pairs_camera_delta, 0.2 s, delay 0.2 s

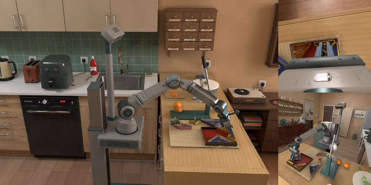R 635 280 1907, 46 83 31, -11 40 -91, 13. Base. Camera 1108, -1 -92 -40

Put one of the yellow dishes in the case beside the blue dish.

position x=+1 y=+11 z=+2 grip=-13 | base forward=+0 left=+0 turn_left=+0.0
